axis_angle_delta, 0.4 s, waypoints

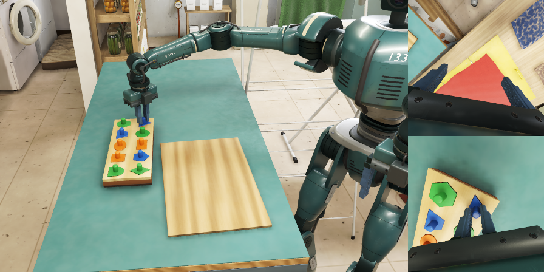R 443 -625 51, -1 -1 -100, -100 0 1, 18. L 479 254 240, 0 0 -100, 0 100 0, 110. Base. Camera 1133 421 755, -58 -62 -53, -73 69 0

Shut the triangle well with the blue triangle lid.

right position: 0.0 0.0 0.3; gripper: 3.0
base: 0.0 0.0 0.0
